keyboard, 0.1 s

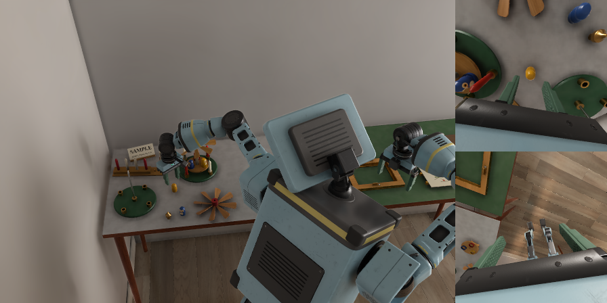R 579 1146 1158, 0 100 0, 65 0 -76, 110. L -290 1385 1427, 0 100 0, -73 0 -68, 47. Base. Camera 1462, -2 65 76, 100 3 0

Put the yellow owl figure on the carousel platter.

L> f1
